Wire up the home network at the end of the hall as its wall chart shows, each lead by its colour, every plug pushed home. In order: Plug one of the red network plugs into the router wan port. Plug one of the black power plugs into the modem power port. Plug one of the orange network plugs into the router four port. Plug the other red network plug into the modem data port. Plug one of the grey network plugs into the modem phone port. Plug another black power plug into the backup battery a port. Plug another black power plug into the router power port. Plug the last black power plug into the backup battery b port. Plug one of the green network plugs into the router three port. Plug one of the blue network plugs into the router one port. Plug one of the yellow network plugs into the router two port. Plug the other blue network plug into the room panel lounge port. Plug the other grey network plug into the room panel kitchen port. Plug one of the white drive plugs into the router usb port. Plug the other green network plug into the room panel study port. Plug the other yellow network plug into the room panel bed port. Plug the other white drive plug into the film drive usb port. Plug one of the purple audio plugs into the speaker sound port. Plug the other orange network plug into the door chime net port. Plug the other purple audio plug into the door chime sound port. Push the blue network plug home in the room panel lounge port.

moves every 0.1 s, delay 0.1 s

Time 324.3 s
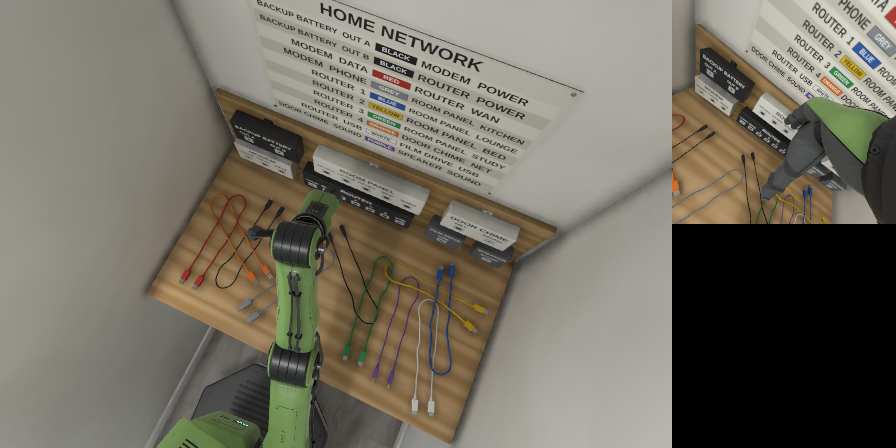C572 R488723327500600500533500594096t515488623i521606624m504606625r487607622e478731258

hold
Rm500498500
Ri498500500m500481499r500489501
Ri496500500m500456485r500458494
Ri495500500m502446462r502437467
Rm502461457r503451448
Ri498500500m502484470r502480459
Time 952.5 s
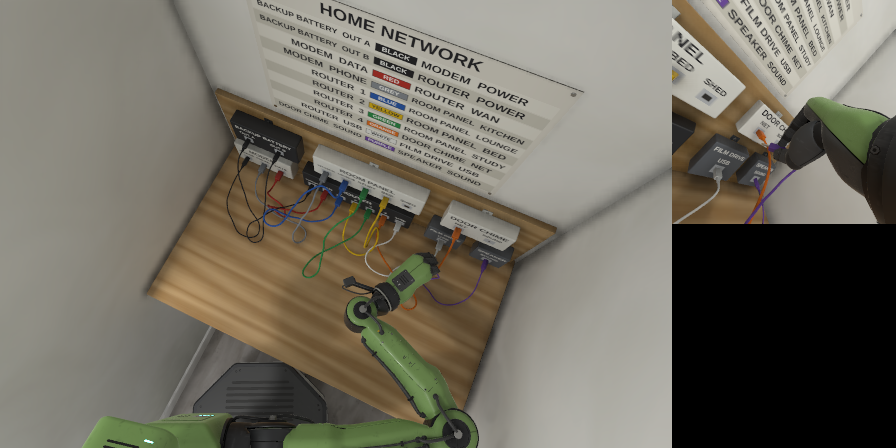C572 R555758313563570532555430546000t517536624i517556626m507545563r490543556e553738224

R535496494520522514500
R533499494520522514500
R532502493520522514500
R530505493519522514500
R527508494519522515500t502524490i505474487
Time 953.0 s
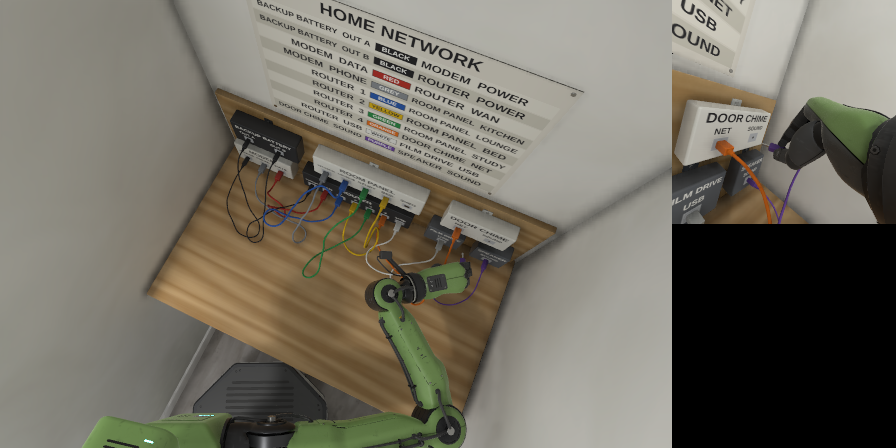C572 R574758310557575535582444487000t517536624i517556626m507545563r490543556e549753228

R524509496518522515500t501520492i504478490
R520510499515520516500t501518493i504480491
R516510504512517516500t500512496i502486495
R512509511508511515500t501514495i503485494
R509506516503505514500t501517494i503482493
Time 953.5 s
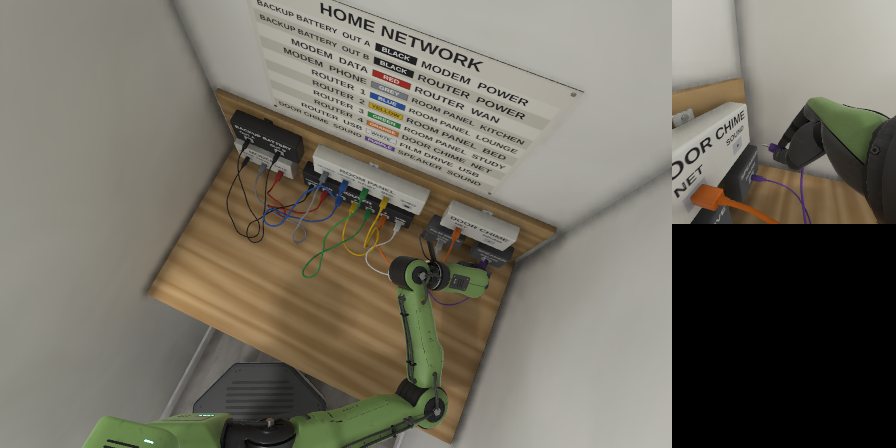C572 R584764312545581537583477449000t517535624i516556626m507545563r490543556e543763241

R506504516502501510500t501520493i504479491
R504503513502500506500t502522491i505476489
R502502507t502525489i505474487
Rt501518493i504481492
R500499500500500500500t500512496i502487495
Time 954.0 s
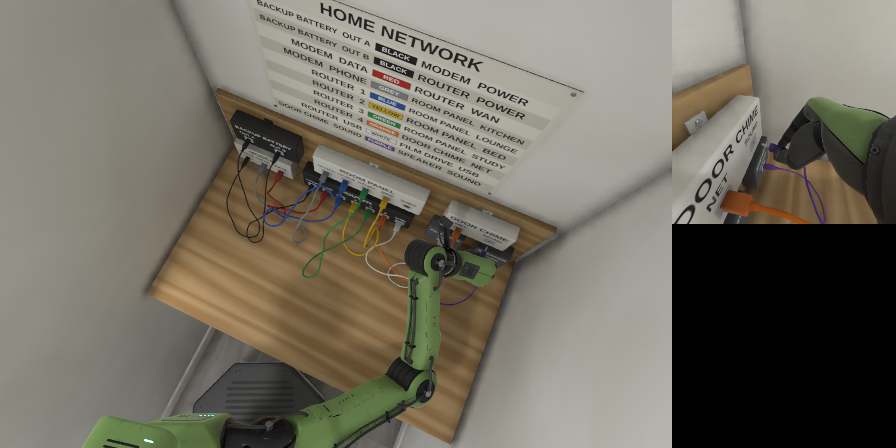C572 R586765318536585539585488448000t517536624i516556626m507545563r490543556e540764248

hold
hold
hold
hold
R502500503498495497500
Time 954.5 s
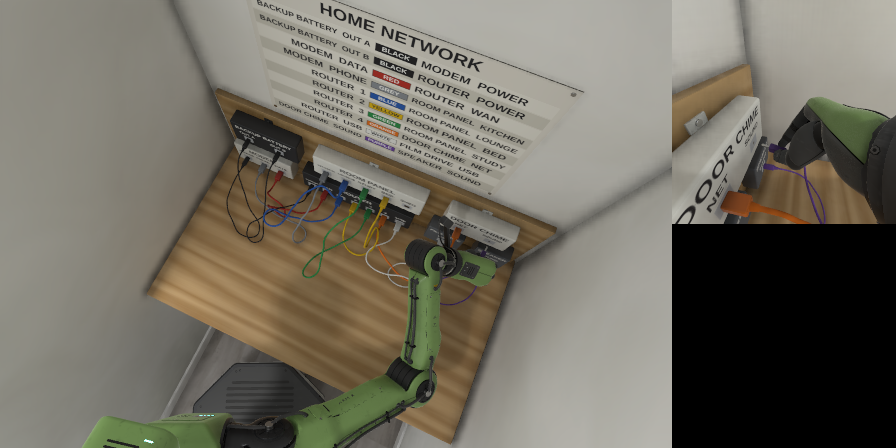C572 R586765318536585539585488448000t517535624i516556626m507545563r490543556e540764248

R505500505496491494500
R504500504496493496500
hold
hold
hold
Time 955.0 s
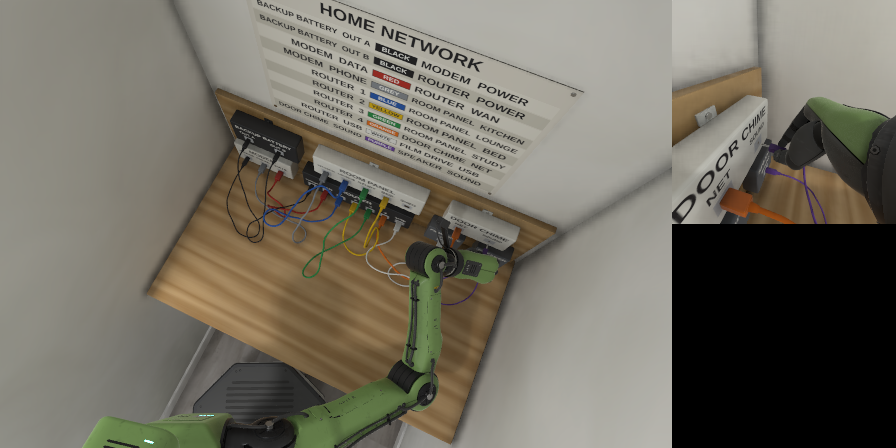C572 R587765319537585538588481457000t517535624i516556626m507545563r490543556e540764246

hold
R501499500
R502499502500499500500
R502499503501499500500
R502499504501500501500
R502499504501500502500
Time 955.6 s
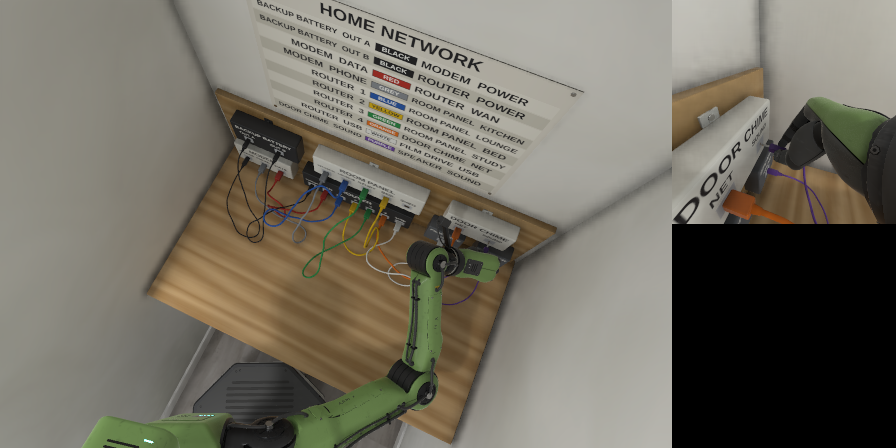C572 R588765320536585539588482457000t517535624i516556626m507545563r490543556e540764247

R502500504
R501500503
hold
R500500501500500500500t502516495i503483493
Rt502519493i504480491
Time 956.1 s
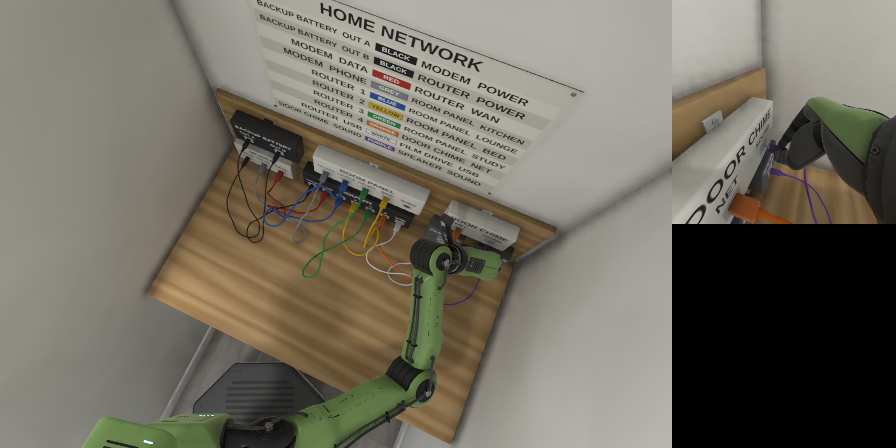C572 R589765321535585540589484457000t516535624i516556626m507545563r490543556e540764248

Rt502521492i504478490
Rt503523491i505477489
Rt503526489i505474487
Rt504528487i506472485
hold
R500500502t504533484i507467481
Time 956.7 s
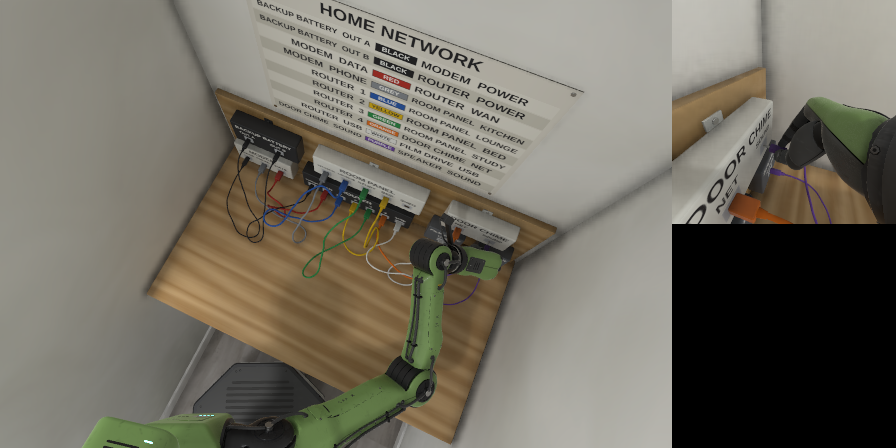C572 R589765321535585540589484457000t516536624i516555625m507545563r490543556e540764248

R500500503501500501500t505535482i508464478
R500499505501500502500
R501500507501499502500
R501501508501499502500
R500501506
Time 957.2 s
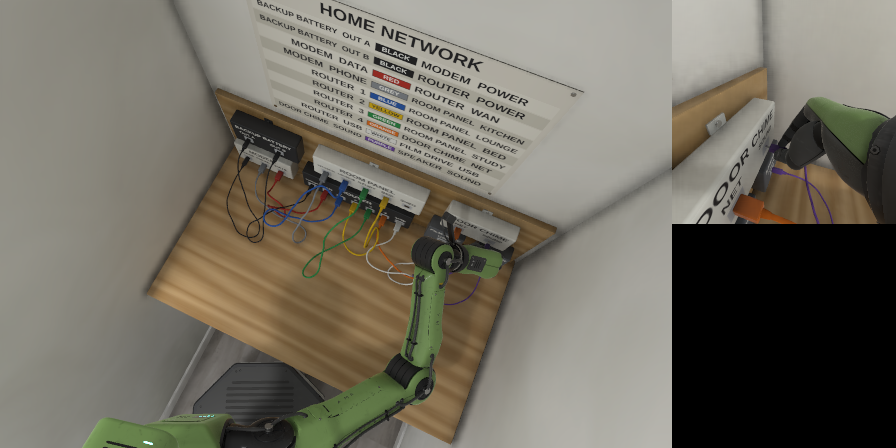C572 R589765322533585540589486457000t516536624i516555625m507545563r490543556e539764250

hold
hold
R500500506501499500500
R501500507501499501500
R501500509502499502500
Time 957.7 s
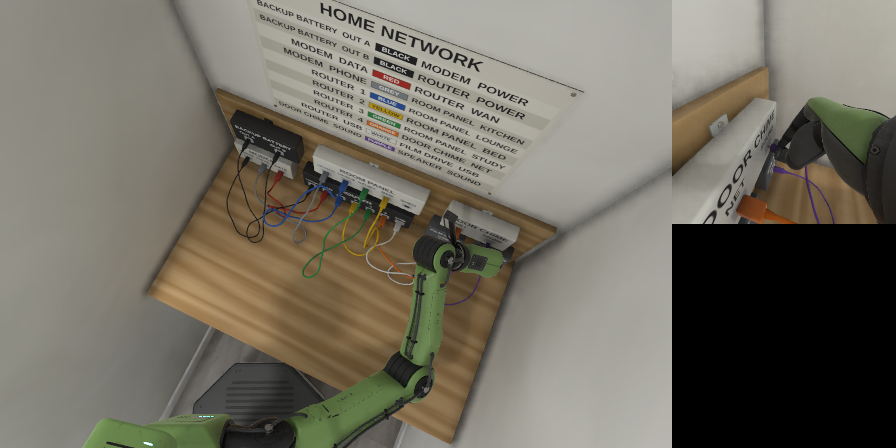C572 R589764323531586541590488457000t515537624i516556626m507545563r490543556e538763252

R500501510
R500502509
Rt506534482
R500502508
hold
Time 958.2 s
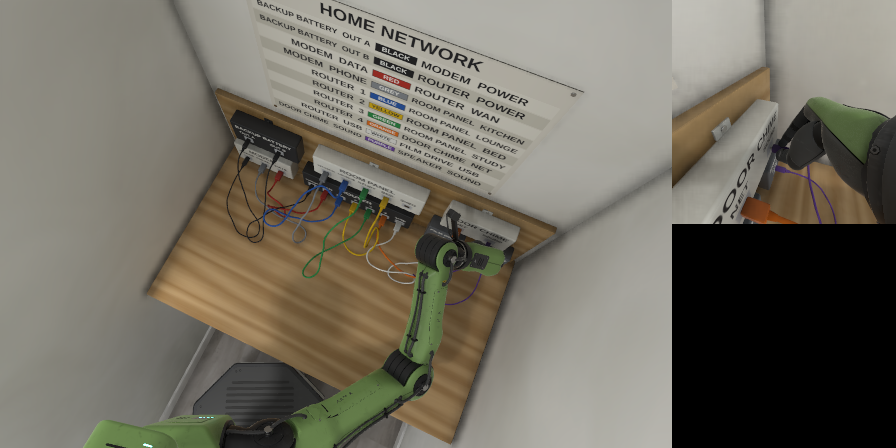C572 R589764324530586542590490457000t513537623i516556626m507545563r490543556e538763253

hold
R500503508
R500504509501499500500
R500504510501499501500
hold
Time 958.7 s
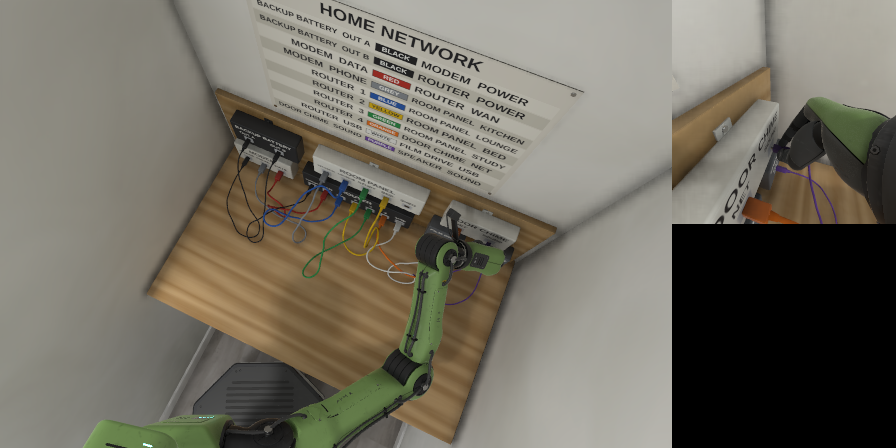C572 R589764324530586543590491457000t512538623i516557626m507545563r490543556e538763253

R499503508
hold
hold
R499503507t504517493i504479491
R500503506t500499500i500499500
Rt500499500i500501500
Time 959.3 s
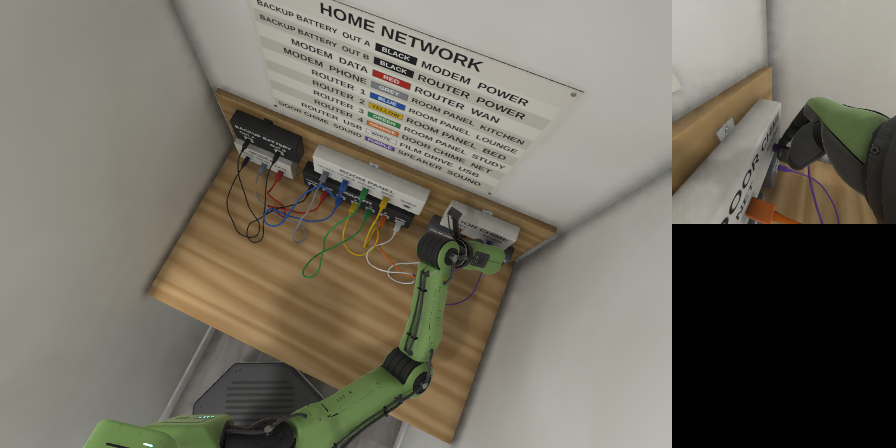C572 R590764325529586543590491457000t512538623i516558626m507545563r490543556e538763253

Rt501497500i500502499
Rt501496500i500501499
R499500501t501495501i500502499m500500502r500499503
Rt502496501i500501499m500497504r500499505
R499498499t502497501i500500499m500500505r500499505
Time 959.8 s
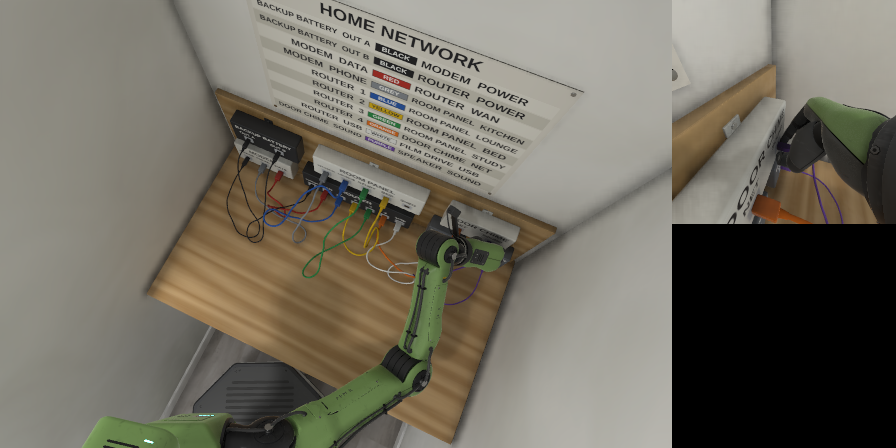C572 R589765327528586543590491458006t513533623i515564626m507544565r490542558e537763254

R496490493499501500500i500499499m500500504r500499506
R492480485498502498500t501499501i500498500m499502505r500499505
R485471476499501491500m499500506r500499504
R481464472500500485500
R482453479502496484500m500499503
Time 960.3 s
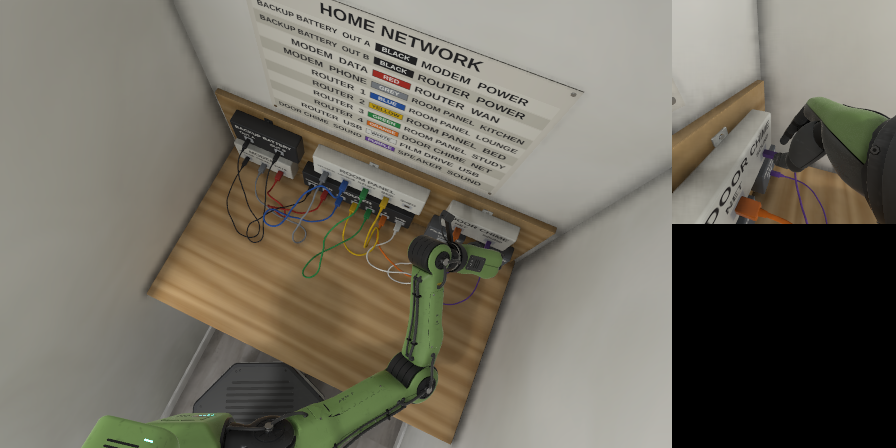C572 R585756319537583541588483456007t515531624i515563625m506544572r490540565e540762250

R485443490505493485500
R486439494507492486500
R486439493507492487500
R485440489507493487500
R484441485508494488500
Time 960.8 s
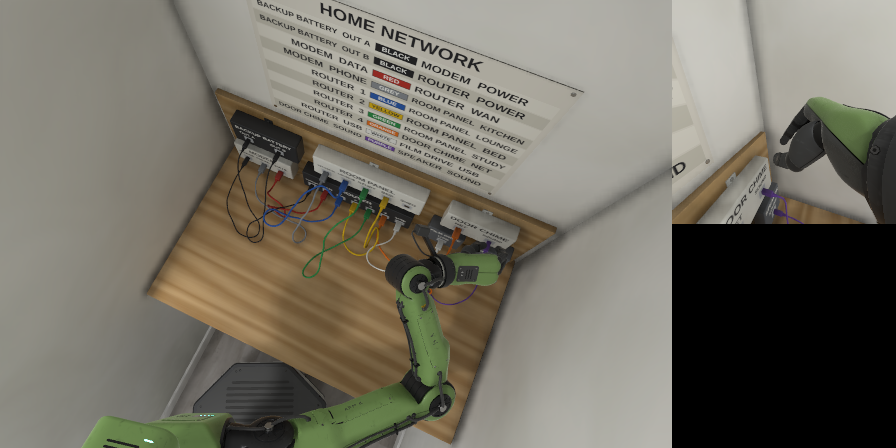C572 R578725314551567555586464464007t515531624i515563625m506543574r490540566e546752243

R482442483510495489500
R482443481512496490500
R482444480514496491500
R481444478515495491500t500495500i500504500
R479446477517494492500t500487500i500513500
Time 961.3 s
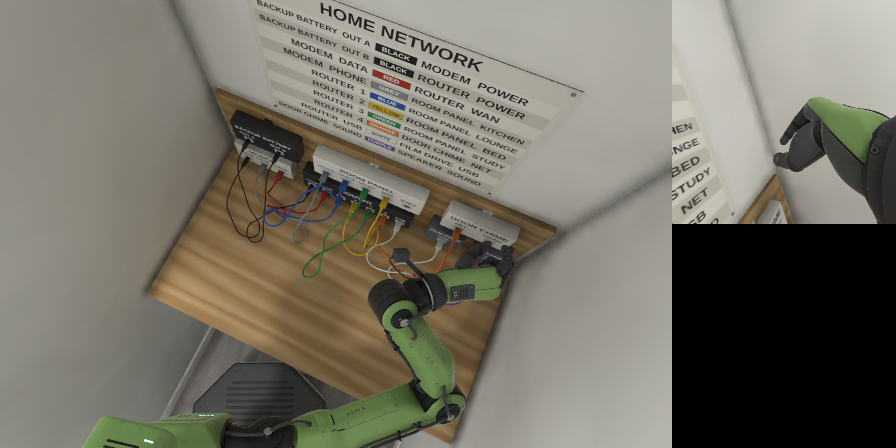C572 R568690303556540573581455462008t515530624i515563625m506543574r490540566e549741242

R479448476518494492500t500480500i499520500
R480451476518494492500t500476500i499525500
R481456477517494493500t500474500i500525500
R483464480514495494500t500477498i500522498
R487474485510496495500i501512498
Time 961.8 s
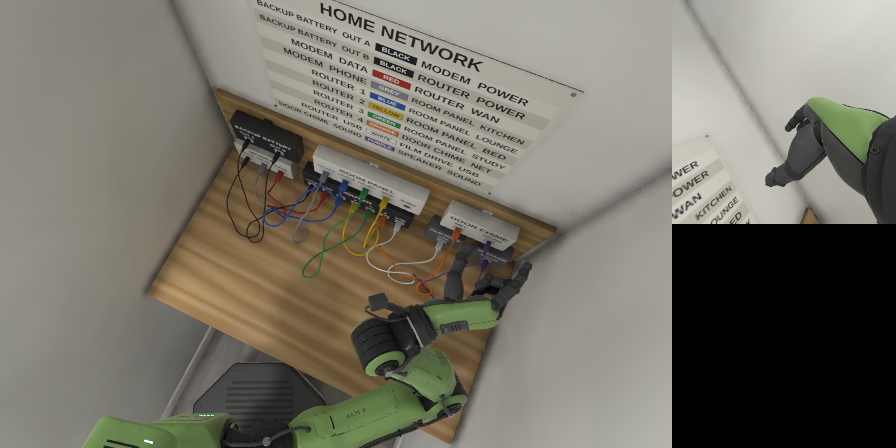C572 R558666292551511585580458458058t515498625i515598626m506543574r490540566e548736245

R493487491506498497500t500493498
R498496497
Ri500501500
hold
hold
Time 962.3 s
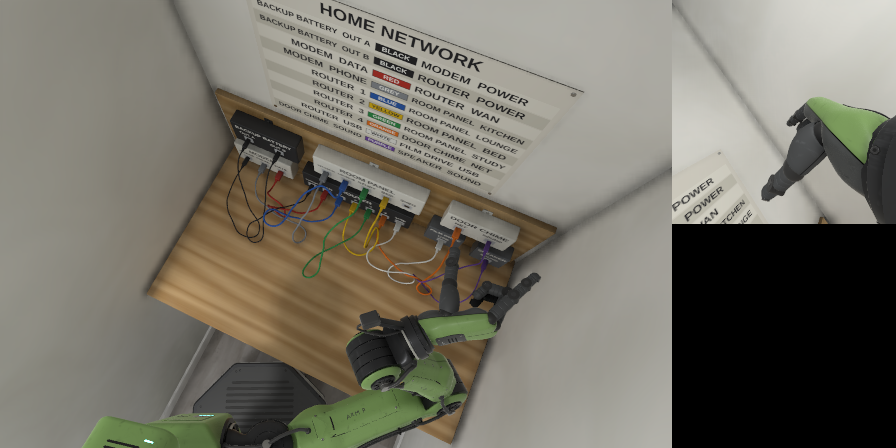C572 R556661289549503587580458457071t515487623i515604624m506543574r490540566e548734246

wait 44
R500501500t501503501i500499500
R502507502498502501500t500515502i499491501
R505515503495504501500t500517502i499488501
R508522504491506502500t500514500i500492499
R510525504490508502500t500510499i500496498
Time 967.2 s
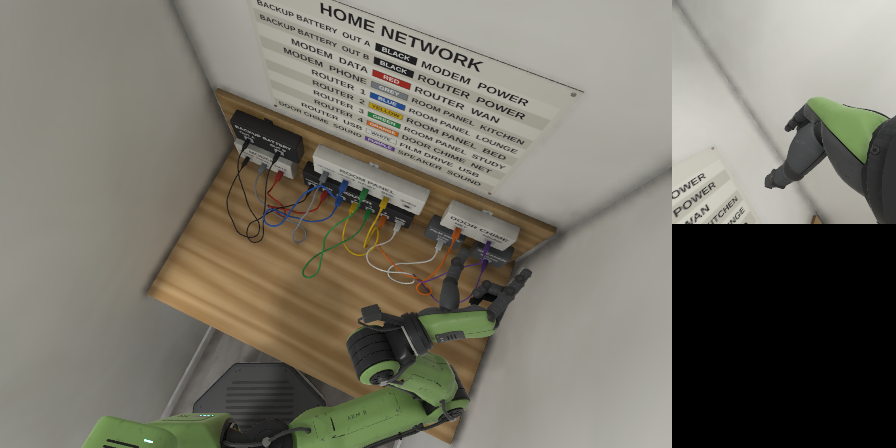C572 R557665290553508585578456455050t515502625i515592627m506543574r490540566e549735243

R506517503493505501500t500511500i500493499
Rt500513500i500488500
Rt500511500i500487500
Rt500509500i500488500
R500500500t500508500i500488500
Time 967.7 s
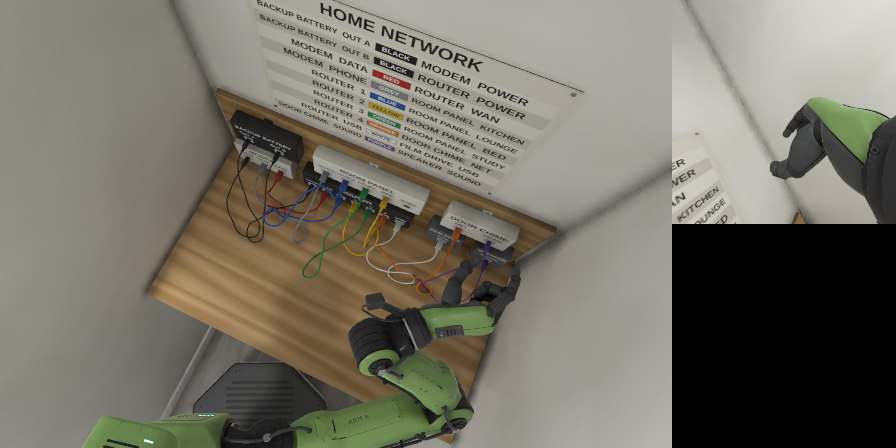C572 R559671291557516580576454455024t515521624i515575625m506543574r490540566e550735238

Rt500508500i500490500
R500499500t501509498i502488498m500500499r500500499
R500496500t500503500i500497500m500500501r500500501e500496499
R500491500t501510497i502489497m500500499r500500499e500490499
R499485500t500498501i499502501m500500501r500500501e500484499
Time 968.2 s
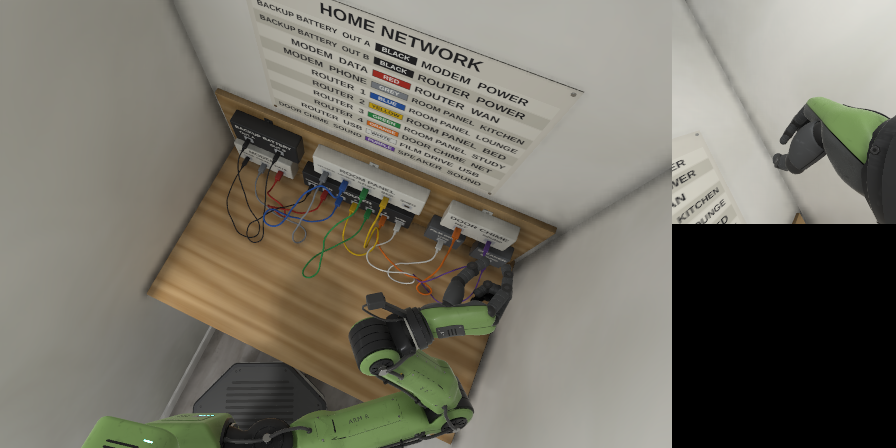C572 R560670291557516580576454455006t515531623i516562624m506543574r490540566e550733238

R499480500e500480500
R499476500e500479502
R499473500e499478504
R499472500e499478504
R499475501e500477501
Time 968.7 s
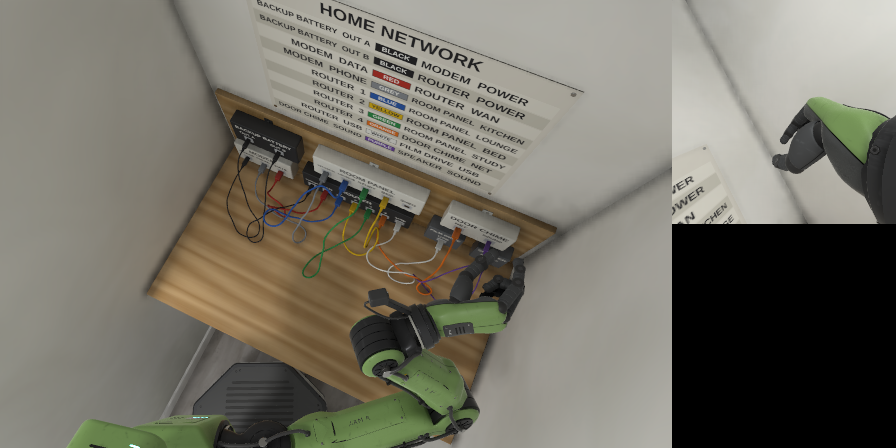C572 R560657290557516581577454455011t515528624i515565625m506543575r490540566e550722239

R499477501e500478500
R499477500e500477499
R499477500e500477499
R499475501e500477501
R499475501e500478501
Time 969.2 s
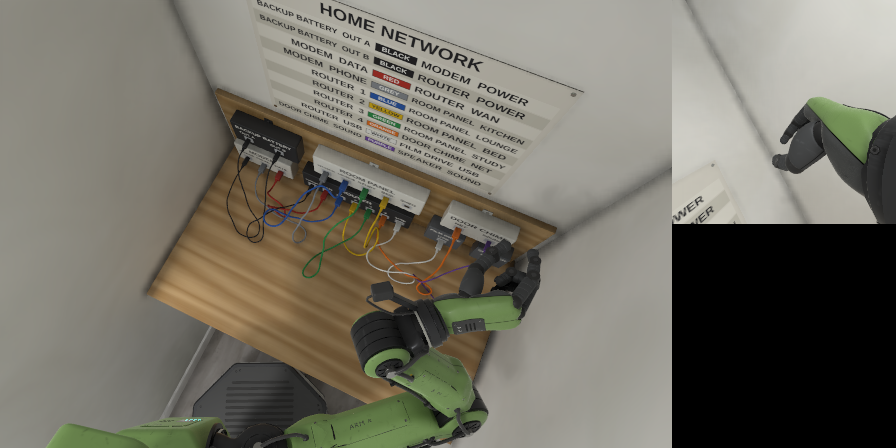C572 R560644291557516581577454455011t515528624i515565625m506543575r490540566e550709239

R499476501e500477500
R499477500e500477499
R499476500e500477500
R499477500e500478500
R499477501e500478500
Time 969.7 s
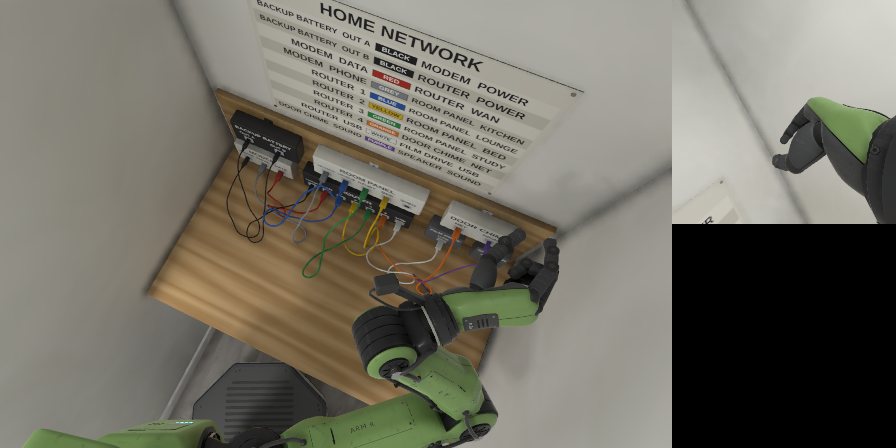C572 R560632291557516581577454455011t515528624i515565625m506543575r490540566e550697239

R499476501e500478500
R499475501e500477500
R499476500e500477500
R499477500e500477499
R499480500e501477497
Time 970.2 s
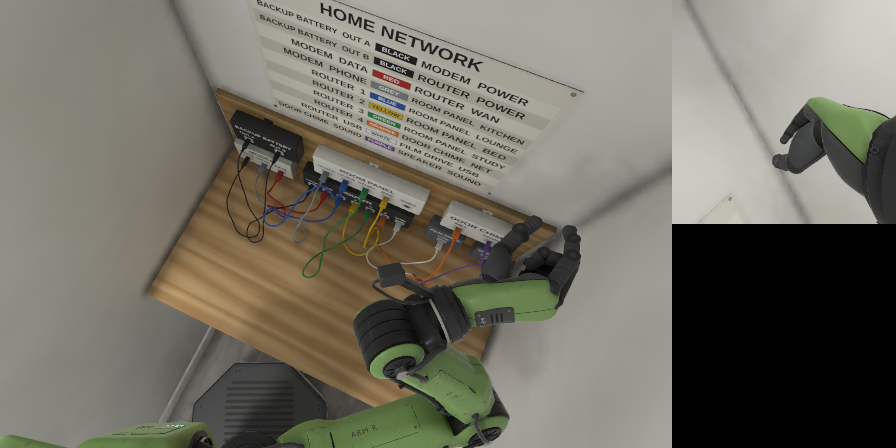C572 R560620291557516581577454455011t515528624i515565625m506543575r490540566e550684239

R499484501e501479495
R500489500e501486497
R500495500e500494499
hold
hold
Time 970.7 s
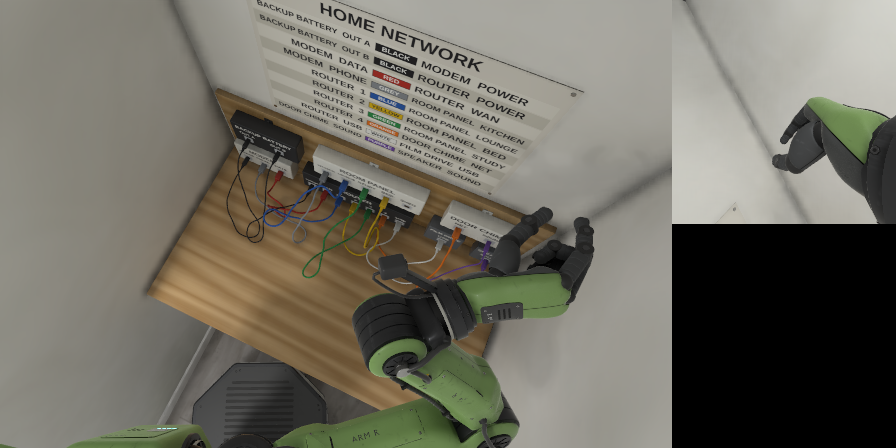C572 R560615291557516580576454455011t515528624i515565625m506543575r490540566e551678238

hold
hold
B500500502
B500500511
B500500525
B500500539
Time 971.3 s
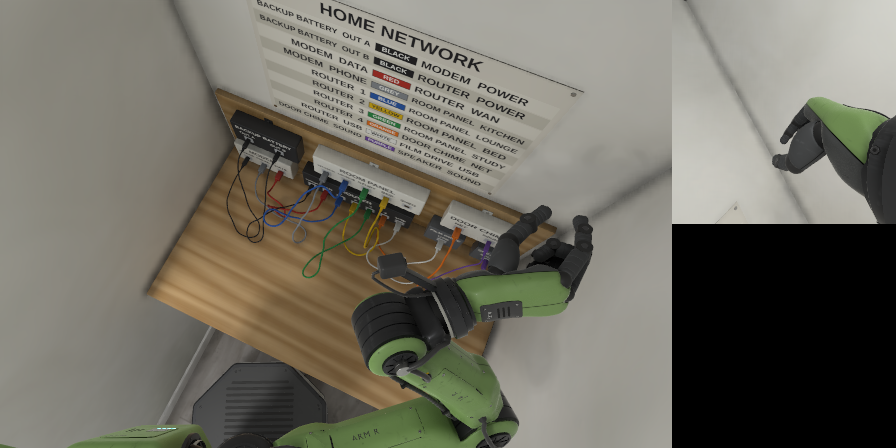C572 R559615292556516581577454455011t515528624i515565625m506543575r490540566e550678239

R498500502 B500500552
R498500502 B500500562
B500500569
B500500573
B500500575
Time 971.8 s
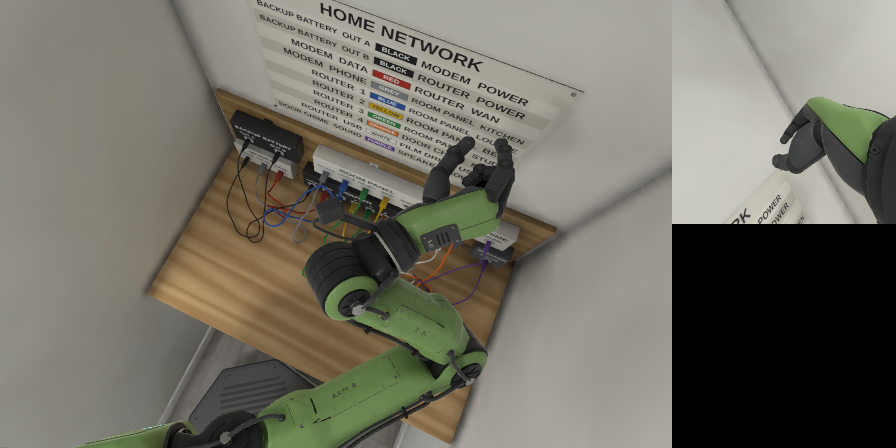C572 R538615316539516591584454471011t515528624i515565625m506543575r490540566e540678263

B500500575
B500500571
B500500564
B501500554
B501500542
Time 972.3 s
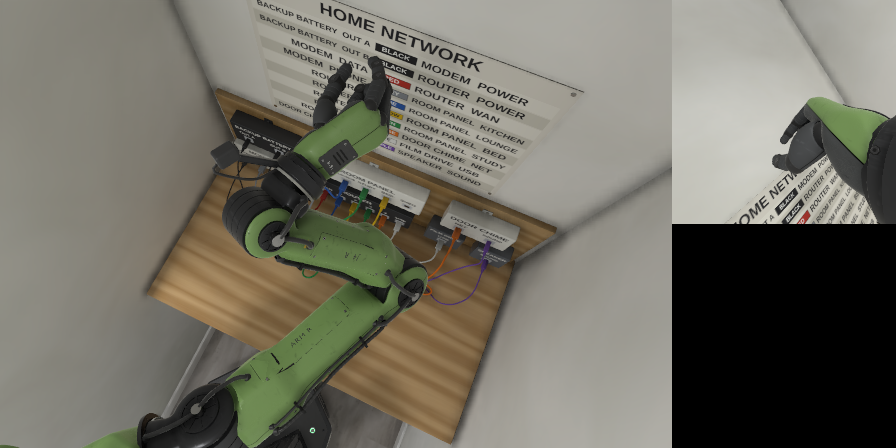C572 R503615342514516598589454494011t515528624i515565625m506543575r490540566e519678290

B500500529
R501499499 B500500514
R502499498
hold
hold
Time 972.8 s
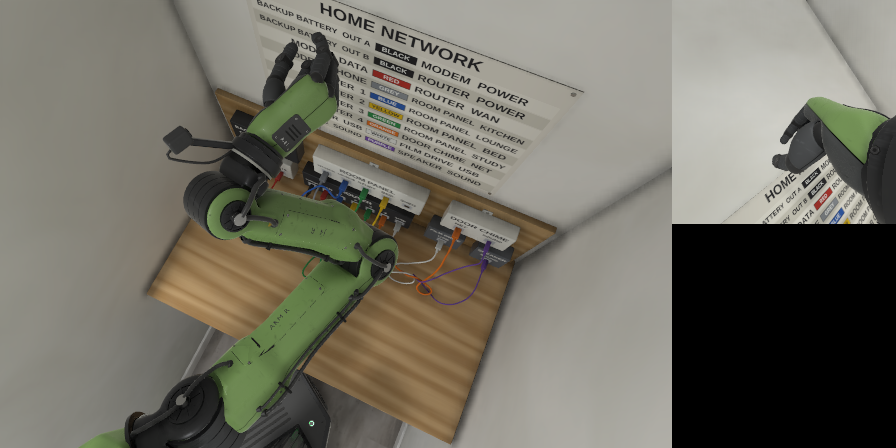C572 R489615348505516599589454502011t515528624i515565625m506543575r490540566e510678298

hold
hold
hold
hold
R499509507497501499500
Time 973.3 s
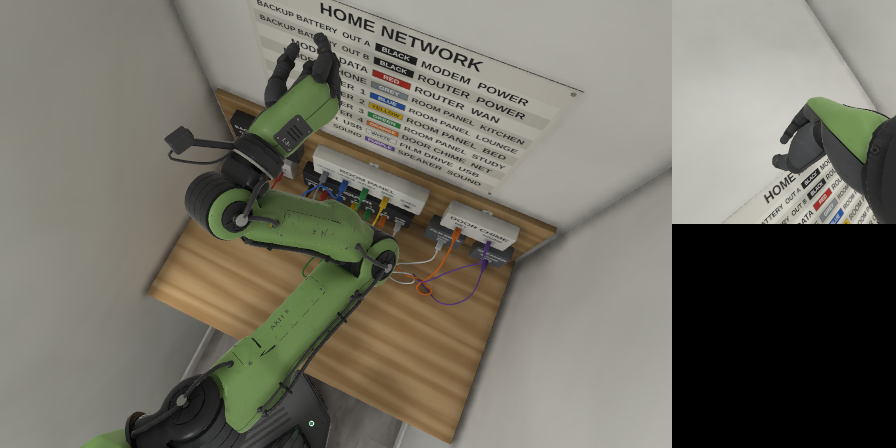C572 R490615348506516599589454502011t515528624i515565625m506543575r490540566e510678298

R498520515494502499500
R497531523491503498500
R497540528489503498500
R497547529488504499500
R499551528488504500500
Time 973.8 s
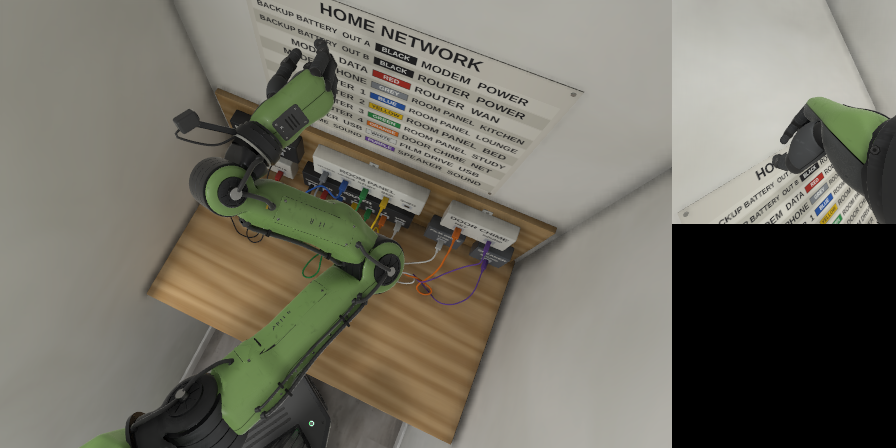C572 R489633360511531594588452505011t515528624i515565625m506543575r490540566e513681295

R500554526488504501500
R501556523489504502500
R502558520490504503500
R504558516490505504500
R505559512491505505500
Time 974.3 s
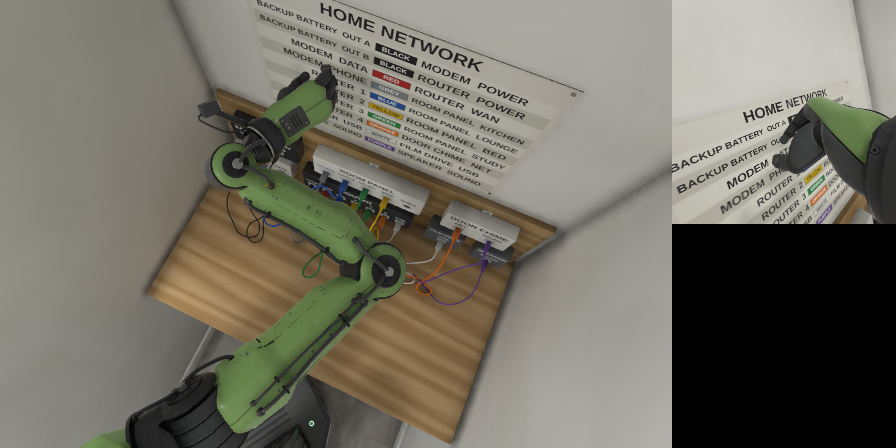C572 R490664371518549585590457506011t515528624i515565625m506543575r490540566e514687293

R506559509492506506500
R507560506493507507500
R507560503493507508500
R507560500494508508500
R508560497495508508500
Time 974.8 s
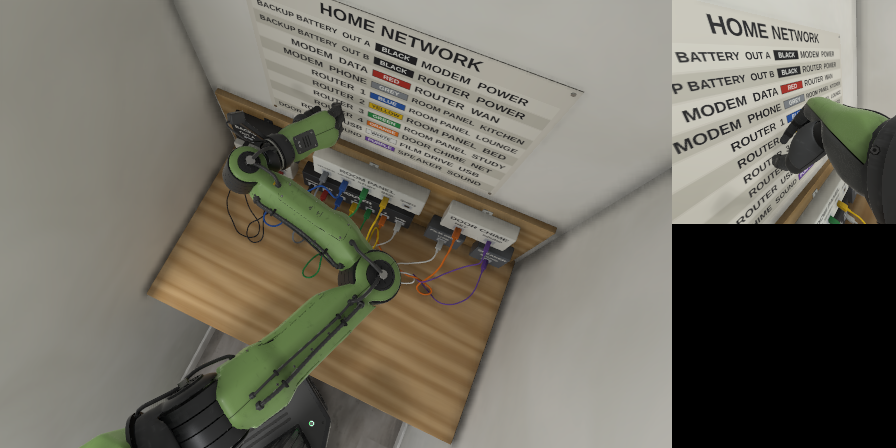C572 R494697374521561576595469499011t515528624i515565625m506543575r490540566e512699291

R508560493496509508500
R507559490496510509500
R506559487496511509500
R505559485496511509500
R504558482497512509500
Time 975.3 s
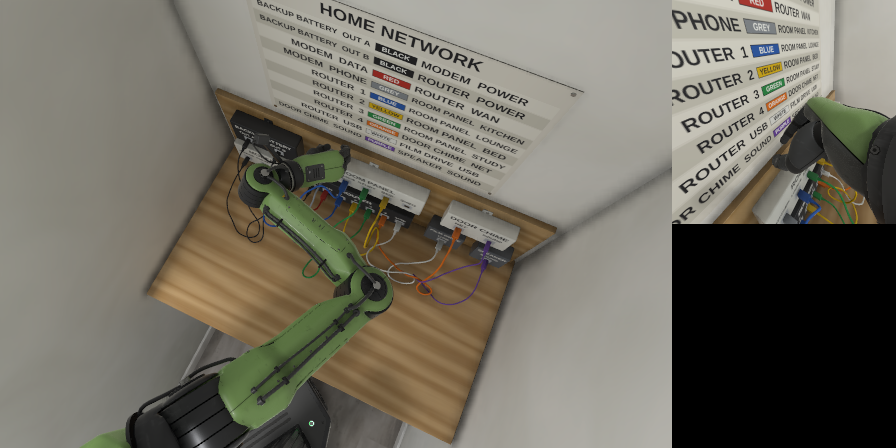C572 R498729368523570568597484484011t515528624i515565625m506543575r490540566e510712285

R503557480498512509500
R502555480497513509500
R501550483495513509500
R502540495493511508500
R503530507492509506500
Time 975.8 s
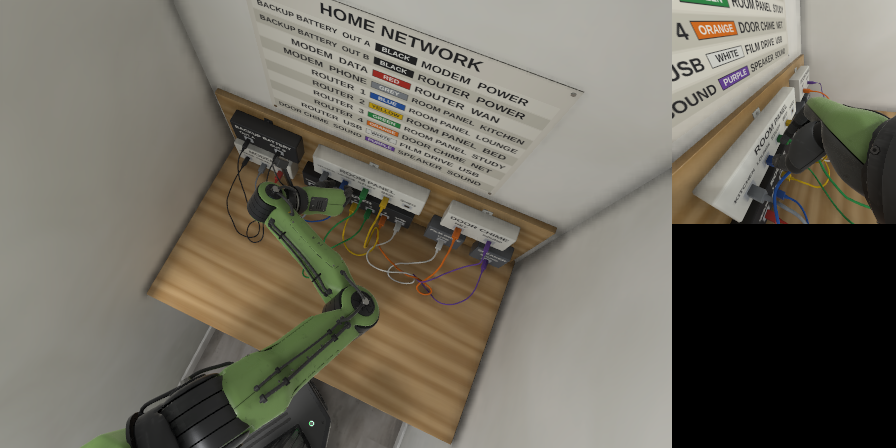C572 R500757359525578557593497463011t515528624i515565625m506543575r490540566e503726280

R503520511494505505500
R502515509497502503500
R503510506499500502500
R502506504
R500503502500500501500
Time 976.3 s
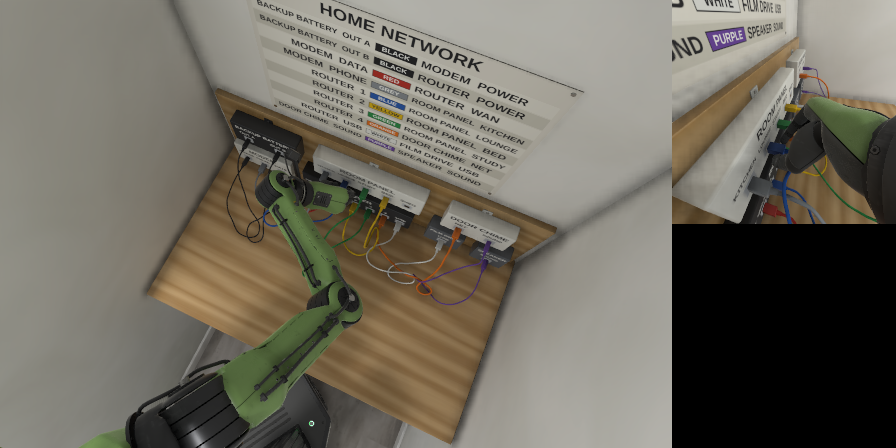C572 R502764363523583551591500458011t515528624i515565625m506543575r490540566e497729283

hold
hold
hold
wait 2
Rt499506500i500495500
R500500500
